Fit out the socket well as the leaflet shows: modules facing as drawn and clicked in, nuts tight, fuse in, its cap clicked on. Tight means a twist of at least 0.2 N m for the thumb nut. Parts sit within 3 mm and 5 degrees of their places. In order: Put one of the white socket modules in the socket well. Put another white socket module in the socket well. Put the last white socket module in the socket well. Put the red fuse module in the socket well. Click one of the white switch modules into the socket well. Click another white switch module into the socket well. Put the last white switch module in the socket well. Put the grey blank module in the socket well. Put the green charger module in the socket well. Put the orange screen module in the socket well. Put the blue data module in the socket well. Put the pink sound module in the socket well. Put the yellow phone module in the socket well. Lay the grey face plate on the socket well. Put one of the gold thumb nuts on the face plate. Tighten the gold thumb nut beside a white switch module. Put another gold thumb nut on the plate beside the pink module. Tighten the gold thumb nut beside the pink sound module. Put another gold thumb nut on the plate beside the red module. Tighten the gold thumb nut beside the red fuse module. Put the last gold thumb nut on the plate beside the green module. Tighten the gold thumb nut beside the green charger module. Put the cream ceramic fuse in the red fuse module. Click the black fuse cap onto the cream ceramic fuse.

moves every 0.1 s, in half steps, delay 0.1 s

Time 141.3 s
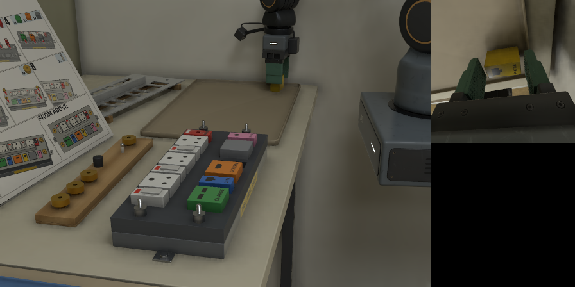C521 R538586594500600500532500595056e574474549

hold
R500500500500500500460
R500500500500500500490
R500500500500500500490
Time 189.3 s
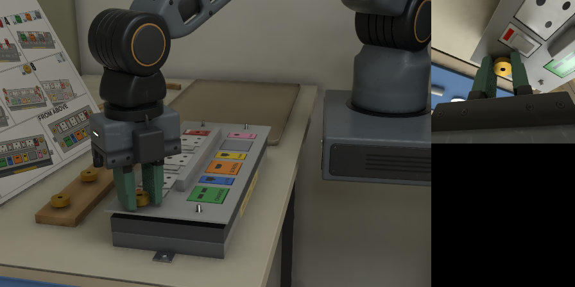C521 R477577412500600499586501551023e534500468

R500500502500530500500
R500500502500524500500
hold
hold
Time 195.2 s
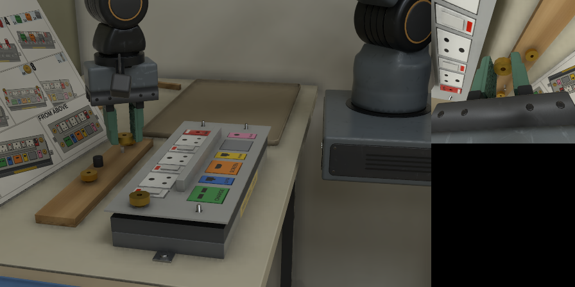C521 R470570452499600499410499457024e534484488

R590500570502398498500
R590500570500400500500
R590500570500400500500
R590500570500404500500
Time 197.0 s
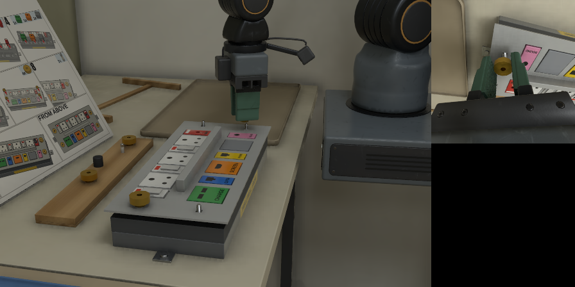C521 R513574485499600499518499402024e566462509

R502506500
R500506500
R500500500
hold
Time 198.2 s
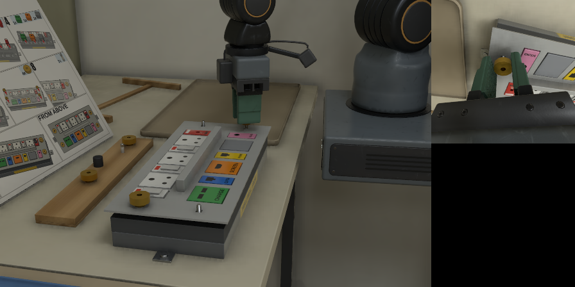C521 R513575484500600499518499402024e565462508

R500504500
hold
R500502500
R500504500
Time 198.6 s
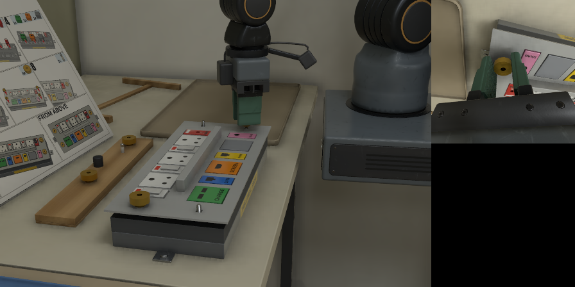C521 R514576484500600499518499402024e565462508

hold
R500504500
hold
R500504498
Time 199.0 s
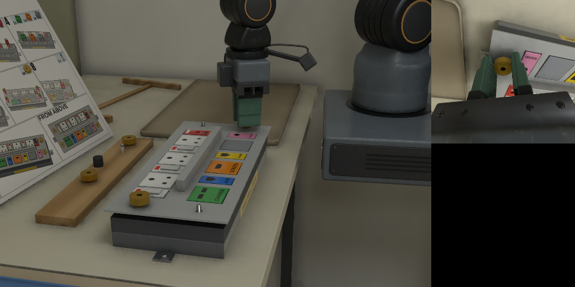C521 R514576484499600499518500402023e564462508

hold
R500504500
hold
R500504498
R500504496
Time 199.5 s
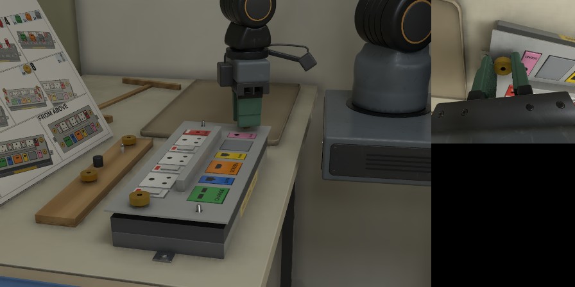C521 R514576484499600499518500402023e564462508

R500504498
R498504500
hold
R500504500
R500504502
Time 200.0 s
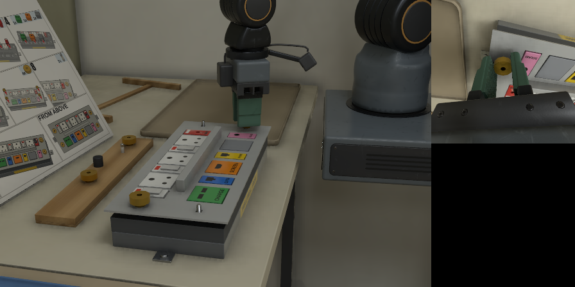C521 R514576484499600499518500402023e564462508

hold
R502502500
R504504500
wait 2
R504504498
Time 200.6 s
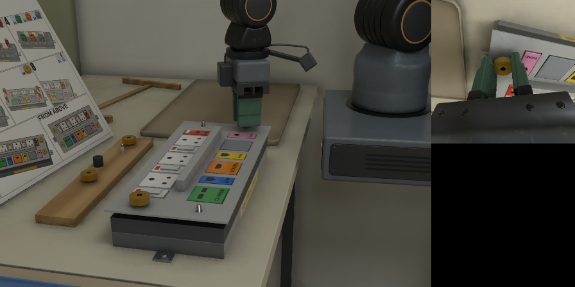C521 R514576484499600499518499402023e564462508

R504504496
hold
R502504496
R500504494
R500504496500500498500
R498504498500502498500
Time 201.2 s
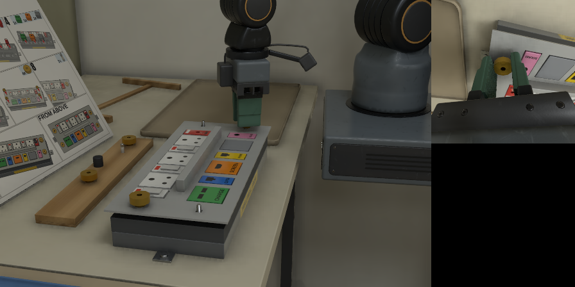C521 R514576484499600500518500402023e564462508

R498504500500504500500
R498504502498504500500
R500504504498504500500
hold
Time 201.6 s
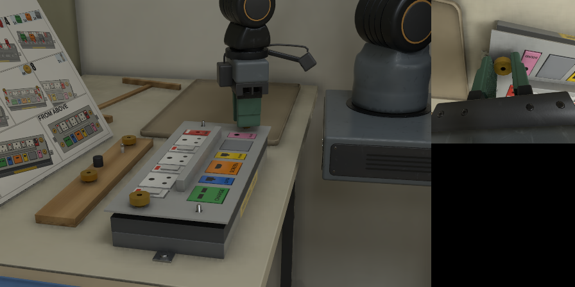C521 R514576484500600499515499401023e564462508

R502504504500502500500
R502504502
R500504504
hold
R498504506
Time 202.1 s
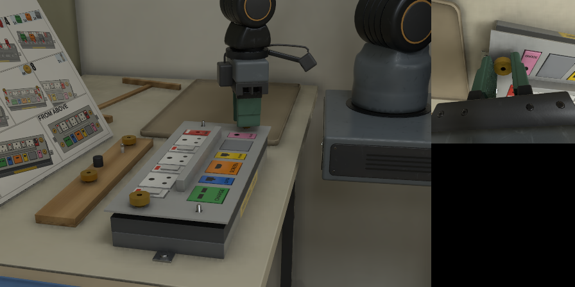C521 R514576484499600499514499401023e564462508

R498504508
R500500502500500500500
hold
hold
hold
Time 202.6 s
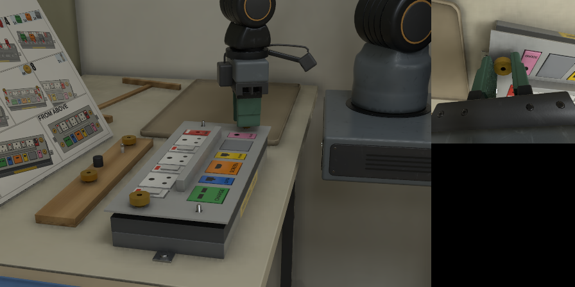C521 R514576484499600499514499401023e564462508

hold
R500500502502548498500
R500500502502596498500
R500500502502616498500
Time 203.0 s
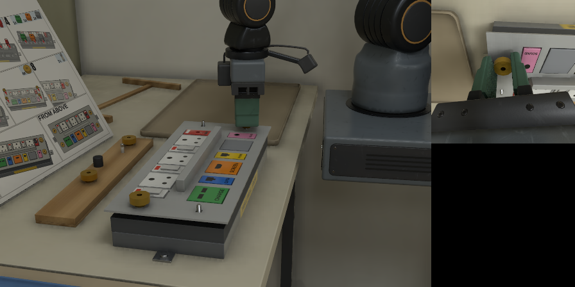C521 R514576484500600499490499401023e564462508

R500500502502616498500
R500500502502616500500
R500500502502616500500
R500500502502616498500
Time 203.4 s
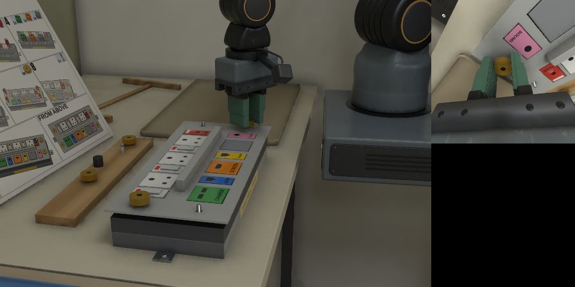C521 R514576484500600499417499443023e564462508

R500500502502618498500
R500500502502618498500
R500500502502616498500
R500500502502616498500
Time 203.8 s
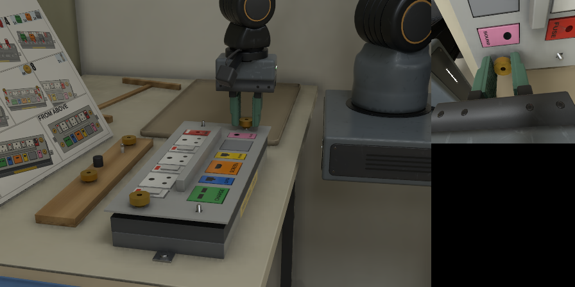C521 R513576484500600500404500527023e564462508

R500500502500618498500
R500500502500618500500
R500498502500618500500
R500498502500616498500
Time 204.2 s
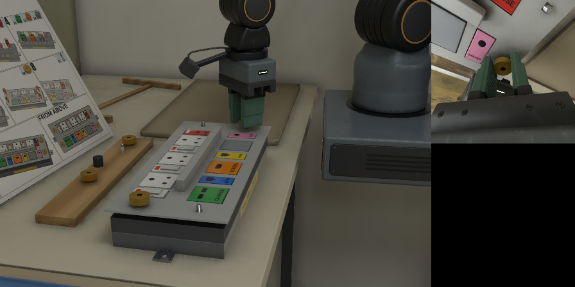C521 R513576484500600500459500591023e564462508

R500498502502616498500
R500498502502616500500
R500498502500616500500
R500498502502616500500
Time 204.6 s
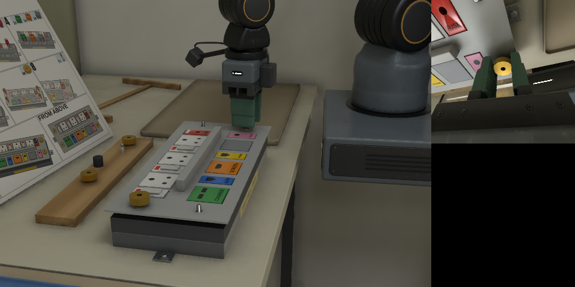C521 R513576484500600500543500590023e564462507

R500498502502618500500
R500498502502618500500
R500498502502618500500
R500498502502616500500
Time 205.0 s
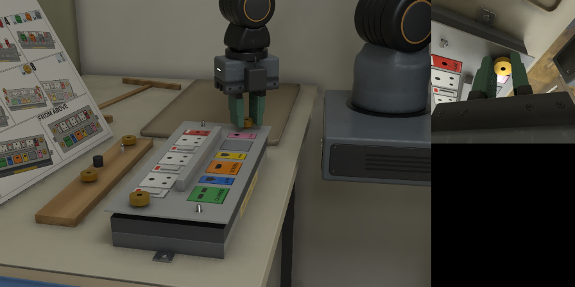C521 R513576484500600500597500524023e564462508

R500498502502616498500
R500498502500616498500
R500498502500610500511
R500498502502576500500
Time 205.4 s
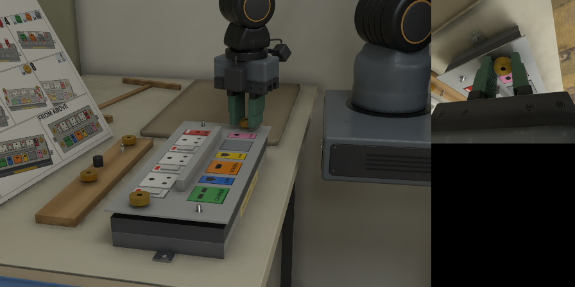C521 R514576484500600500581500441023e564462508

R500498502502532498500
R500498502500468500500
R500498502500412500500
R500498502500384500500
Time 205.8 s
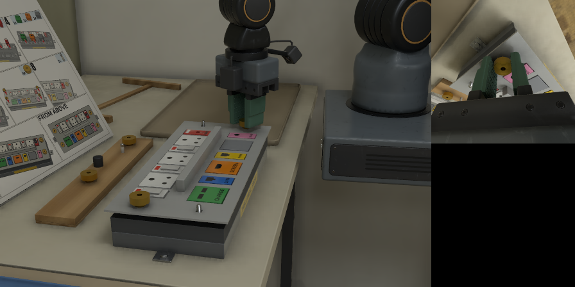C521 R514576484500600500578500438023e564462508

R500498502498380500500
R500500500498382500500
R500500500500382500500
R500500500500380500500
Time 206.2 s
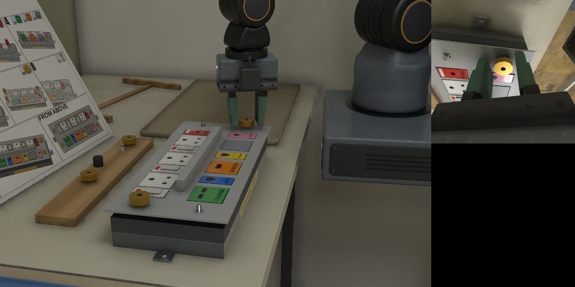C521 R513576485500600500598500521034e564462508

R500500498500382500500
R500500500500382500500
R500500500498382500500
R500500500498382500500
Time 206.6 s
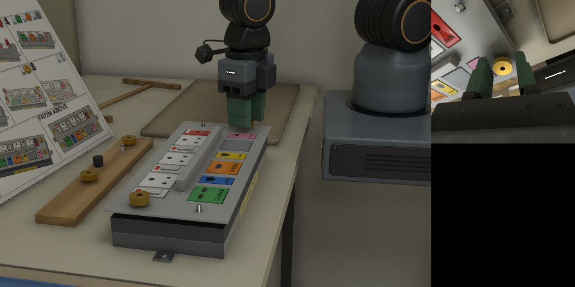C521 R514576485500600500545500589034e564462508

R500500500500382500500
R500500500500382500500
R500500500500382500500
R500500502500382500500
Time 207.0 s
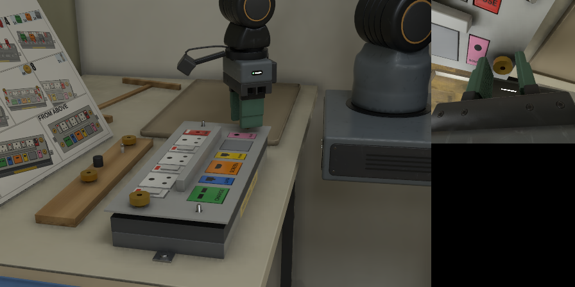C521 R514576484500600500460500592034e564462508

R500500500500382500500
R500500500498384500500
R500500500498382500500
R500500502500380500500
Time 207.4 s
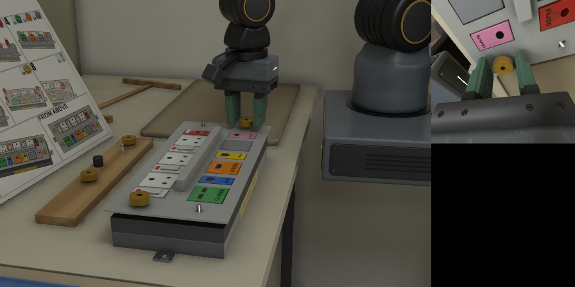C521 R514576485500600500404500527034e564462508

R500500500500382500500
R500500500500384500500
R500500500500382500500
R500500500498382500500
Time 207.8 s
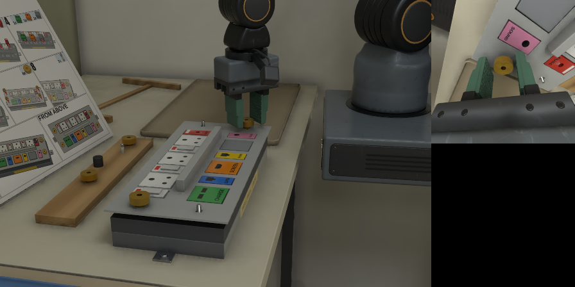C521 R514576485500600500418500443034e564462508

R500500500498382500500
R500500500500382500500
R500498500500388500466
R500498500498422500500
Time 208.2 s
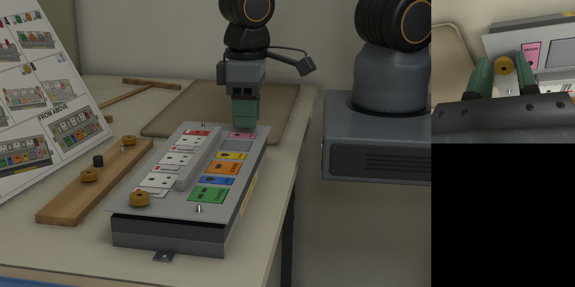C521 R514576485500600501492501400034e564462507

R500500500498460500500
R500500500500484500500
hold
hold
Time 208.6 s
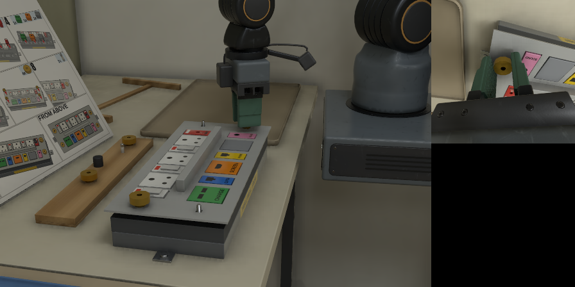C521 R514576484500600500521500402024e564462508

R500500502
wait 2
R500500502500550500500
R500500502500598500500
R500500502502618500500
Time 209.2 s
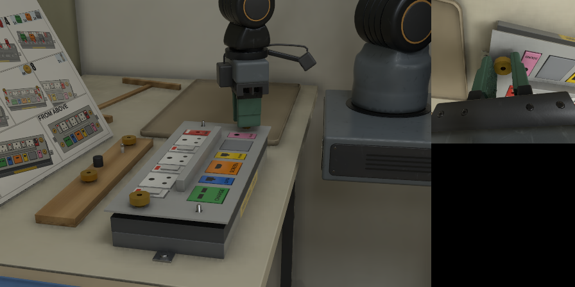C521 R514576484500600500507500400023e564462508

R500500502502618500500
R500500502502618500500
R500500502502618500500
R500500502502620498500
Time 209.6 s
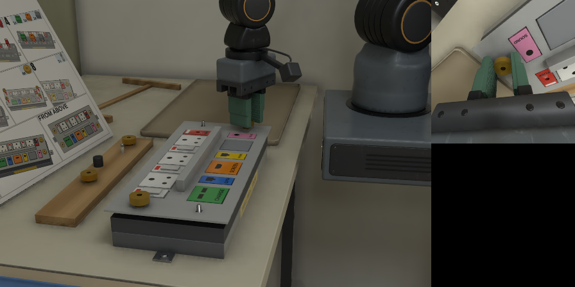C521 R514576484500600499428499431023e564462508

R500500502502618498500
R500500504502618498500
R500500504502618498500
R500500504502618498500
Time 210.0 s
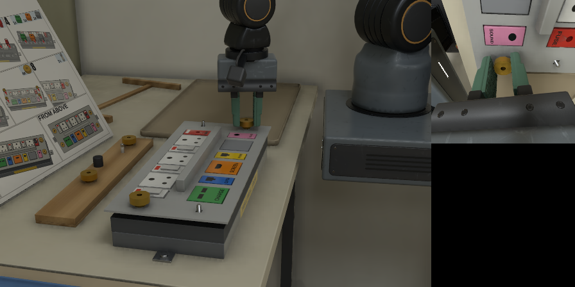C521 R513576484499600499401500512023e564462508

R500500502502618498500
R500500502502618498500
R500500502500618498500
R500500502500618498500
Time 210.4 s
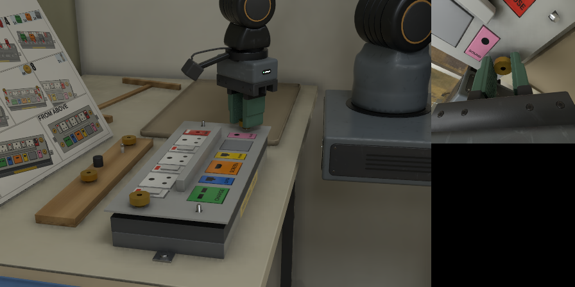C521 R513576484500600500446500584023e564462507

R500500502500618498500
R500500502500618498500
R500500502502620500500
R500500502502618500500
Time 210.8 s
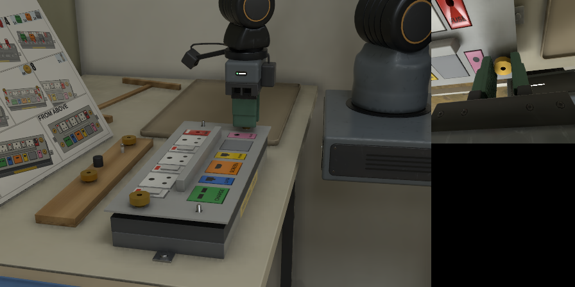C521 R513576484500600500531500595023e564462508

R500500502502618500500
R500500502502618498500
R500500502502618498500
R500500502502618500500
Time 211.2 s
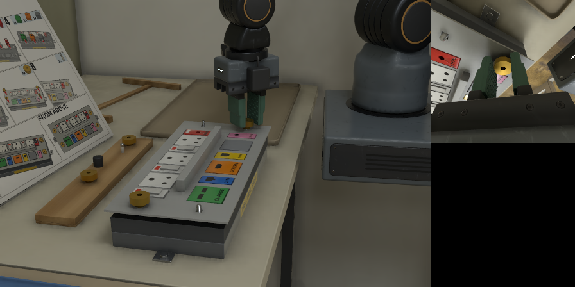C521 R513576484500600500593500536023e564462508

R500500502502618500500
R500500502502618500500
R500500502502612498511
R500500502500578498500
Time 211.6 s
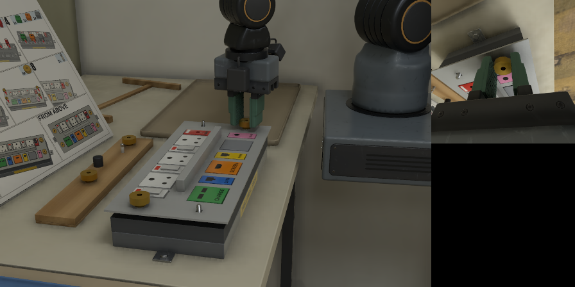C521 R514577484500600500587500450023e564462508

R500500502500534500500
R500500502500466500500
R500500502500410500500
R500500500500386500500
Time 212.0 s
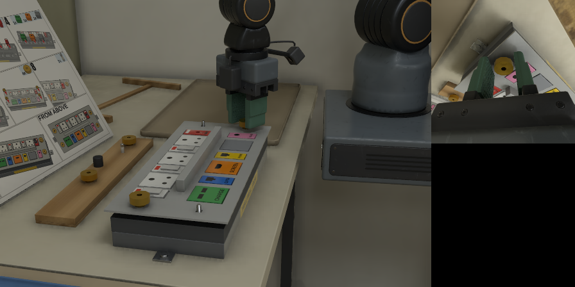C521 R514577485500600500573500431034e564462508

R500500500500382500500
R500500500500382500500
R500500500498382500500
R500500498498382500500
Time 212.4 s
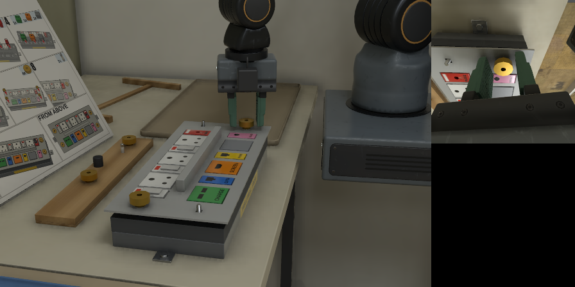C521 R514577485500600500599500511034e564462507

R500500498500382500500
R500500500500382500500
R500500500498382500500
R500500502498382500500
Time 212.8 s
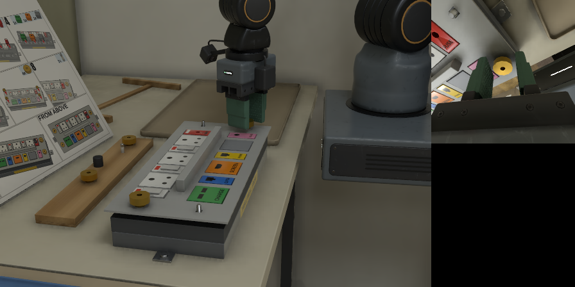C521 R514577484500600500555500584034e563462507

R500500502500382500500
R500500500500382500500
R500500500500382500500
R500500500500382500500
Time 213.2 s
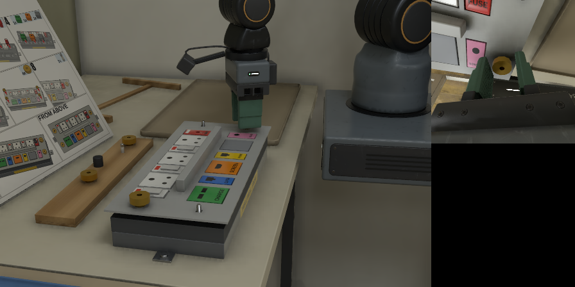C521 R514577485500600500470500595034e563462507

R500500500500382500500
R500500500498382500500
R500500500498382500500
R500500500500382500500
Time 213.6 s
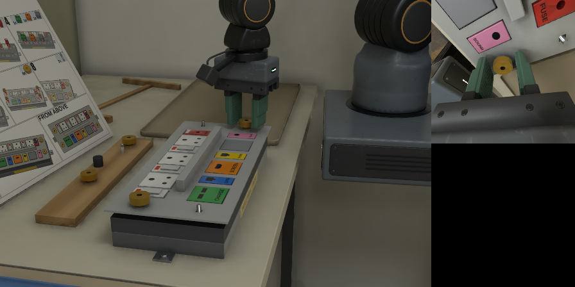C521 R514577485500600500407500538034e563462507

R500500500500382500500
R500500500500382500500
R500500500498382500500
R500500500498380500500
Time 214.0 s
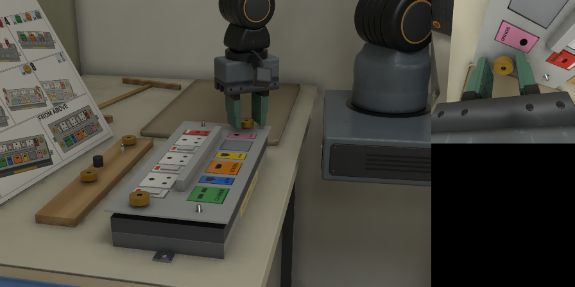C521 R514577485500600500412500453034e563462507

R498500502500382500500
R500500502500382500500
R500500500498388500466
R500498500498420500500
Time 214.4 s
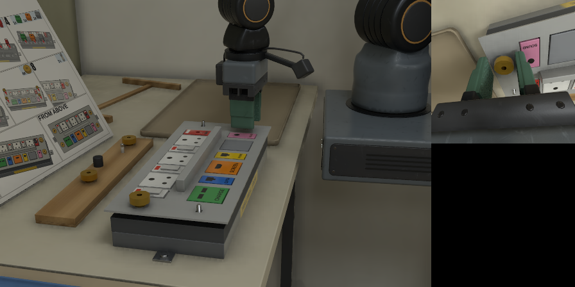C521 R513577485500600501481501402034e563462507

R500498500500458500500
R500500500500484500500
hold
hold
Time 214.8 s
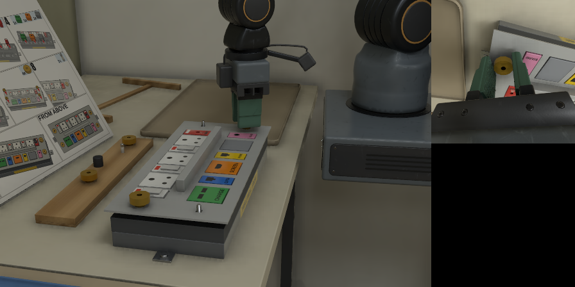C521 R514576484500600500521500402025e563462507

hold
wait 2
R500500502500550500500
R500500502500598500500
R500500502500618500500
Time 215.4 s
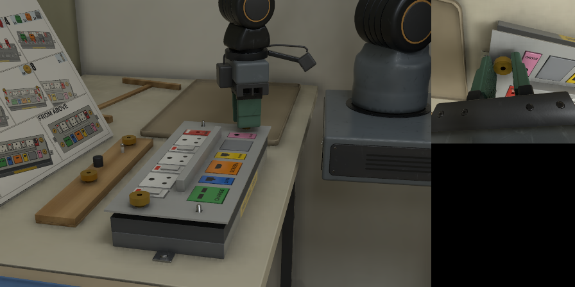C521 R514577484500600500508500400025e563462507

R500500502502620500500
R500500502502622500500
R500502502502622500500
R500502502502620500500
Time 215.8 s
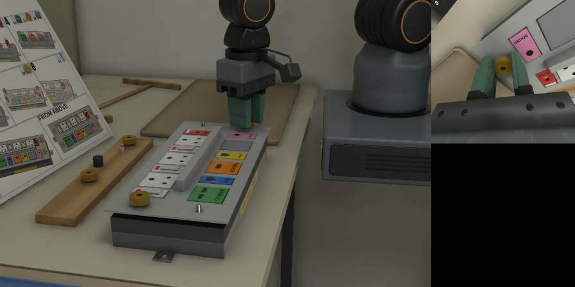C521 R514577484500600499428500431025e564462508

R500502502502618498500
R500502502502618498500
R500502502502618498500
R500502502502620498500
